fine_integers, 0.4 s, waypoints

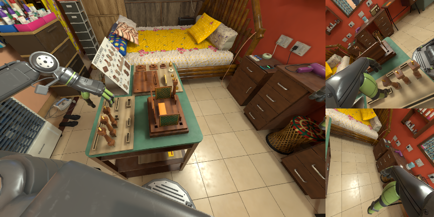R 409 -320 1119, 0 0 -100, 96 -26 0, 96, tips 15 -12 123, 21 106 124, 4 106 125, -13 107 122, -28 104 102. L 337 395 968, -1 -1 -100, -45 89 0, 61, tips 15 -9 124, 24 -85 126, 6 -85 125, -10 -40 66, -21 -39 60. Base. Head 18 50. Camera 94 24 1353, 61 20 -77, 31 -95 0
40861,-31997,111852,-24949,-19033,22,9600,1494,-1204,12306,2111,10566,12423,395,10634,12532,-1255,10670,12162,-2815,10437,10222,33686,39536,96775,7227,-30488,104,6141,1529,-853,12441,2377,-8493,12572,639,-8494,12527,-982,-4013,6633,-2112,-3869,5975,0,0,0,3144,8742

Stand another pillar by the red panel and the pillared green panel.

40870,-31985,111847,-24950,-19033,25,9600,1492,-1200,12307,2113,10562,12425,393,10631,12533,-1256,10665,12164,-2816,10434,10224,33835,39405,96744,7228,-30492,104,6173,1522,-841,12426,2346,-8534,12560,634,-8549,12519,-988,-4021,6592,-2084,-3863,5980,4,-6,-1,3141,8733
